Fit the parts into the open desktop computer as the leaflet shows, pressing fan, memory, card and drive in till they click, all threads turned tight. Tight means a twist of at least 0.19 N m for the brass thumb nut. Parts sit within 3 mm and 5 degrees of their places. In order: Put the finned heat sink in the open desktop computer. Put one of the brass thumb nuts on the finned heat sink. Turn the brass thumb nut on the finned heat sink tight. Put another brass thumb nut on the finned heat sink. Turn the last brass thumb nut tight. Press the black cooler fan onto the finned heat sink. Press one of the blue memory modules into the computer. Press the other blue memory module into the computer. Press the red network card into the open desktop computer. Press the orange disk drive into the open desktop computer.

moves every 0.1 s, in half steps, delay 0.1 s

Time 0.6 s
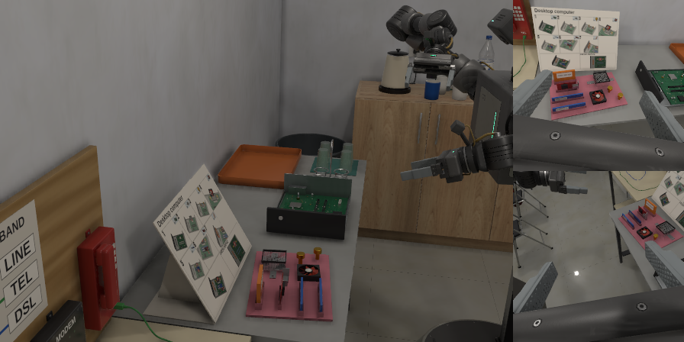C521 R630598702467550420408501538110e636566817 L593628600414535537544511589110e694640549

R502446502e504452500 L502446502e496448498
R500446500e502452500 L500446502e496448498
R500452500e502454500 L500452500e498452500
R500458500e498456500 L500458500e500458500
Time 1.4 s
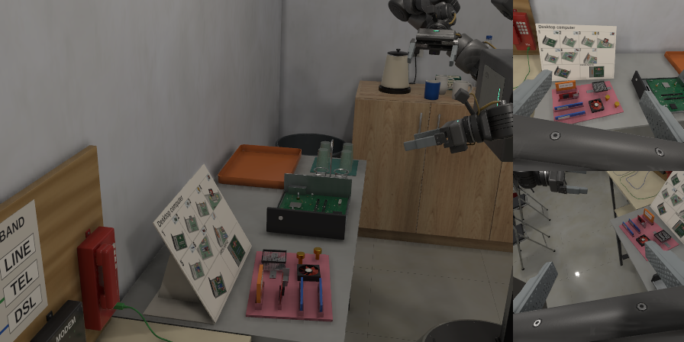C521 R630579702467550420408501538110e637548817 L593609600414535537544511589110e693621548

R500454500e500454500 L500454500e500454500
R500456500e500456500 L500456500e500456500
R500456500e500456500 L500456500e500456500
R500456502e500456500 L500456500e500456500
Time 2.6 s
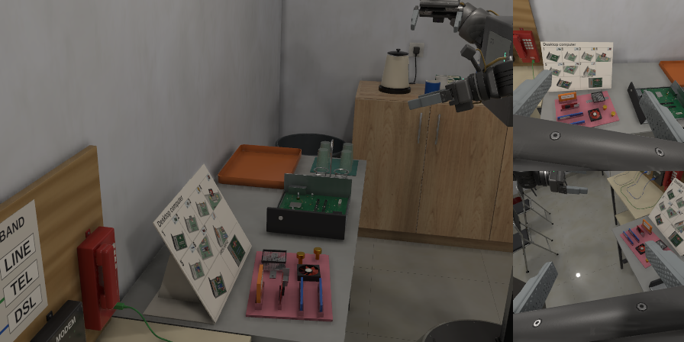C521 R630556702467550420408501538110e636523817 L593586600414535537544511589110e694598549

hold
hold
B501500499
B505500491
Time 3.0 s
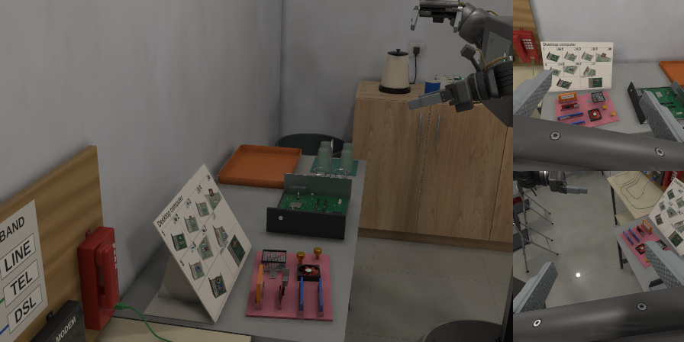C521 R630556702467550420408501538110e636523817 L593586600414535537544511589110e694598549

B514500476
L494502503 B524499458
R487502507 B532498444
L485502511 B537498435
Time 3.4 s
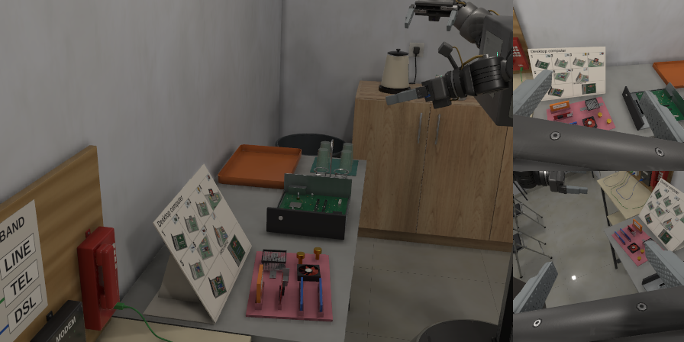C521 R624556709460550423411500546110e638523822 L579585611418535545551511585110e679598551

R493502509 B540498432
B539498433
B535498439
B529498450
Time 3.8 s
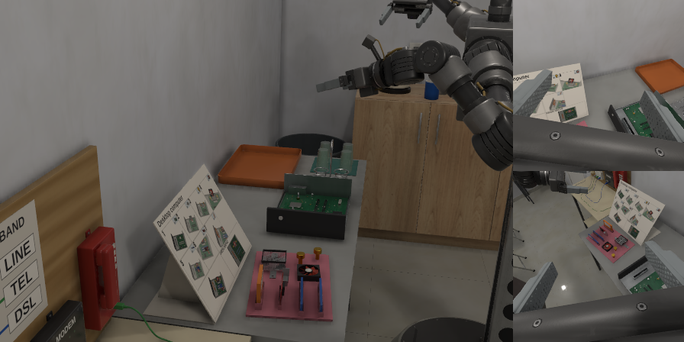C521 R609556731446550432422501562110e647524838 L546586644428536560567511574110e634597563

L506498497 B520499466
B510500484
R505498492 L507498491
hold
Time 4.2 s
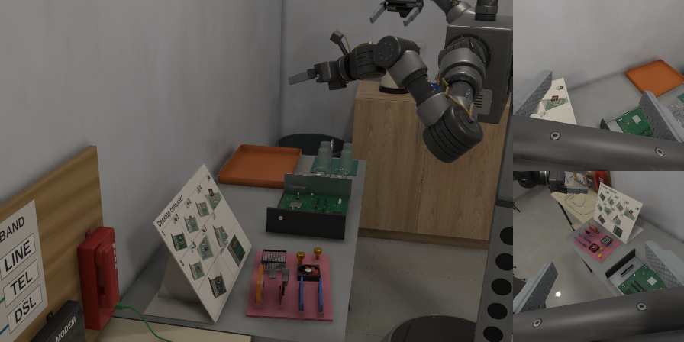C521 R605557741441550437427501569110e653524846 L534586660434536566573511568110e610597574

L507498493
hold
hold
hold
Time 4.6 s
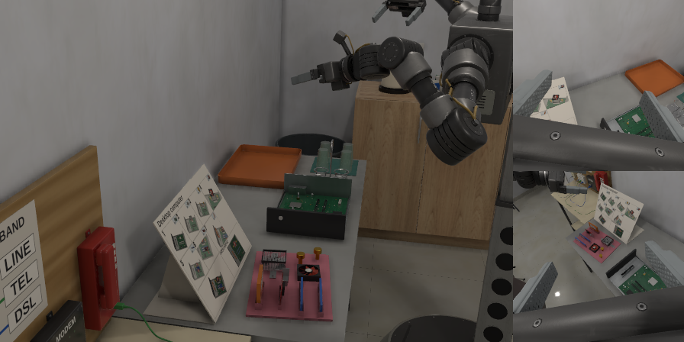C521 R606556740441550437427501569110e653523845 L535586658433535566573511568110e611598574

hold
R504498496
hold
hold
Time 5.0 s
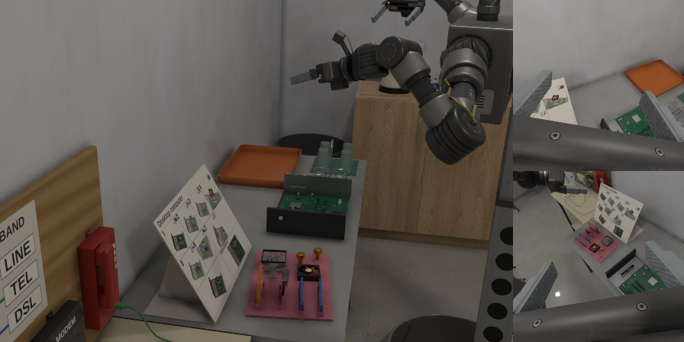C521 R606556740441550437427501569110e653523845 L535586658433535566573511568110e611598574

hold
hold
L500502502
L498506504502500498500
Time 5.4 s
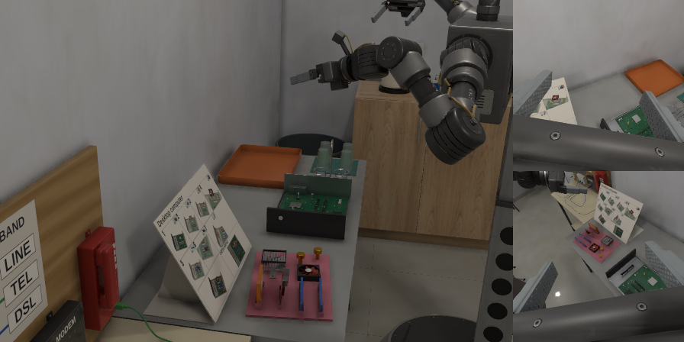C521 R606556740441550437427501569110e653523845 L535586658433535566573511568110e611598574

L494510505503500494500
L491514509505500492500e490504505
L489518513505500492500e487510507
L487522517507498491500e485512509
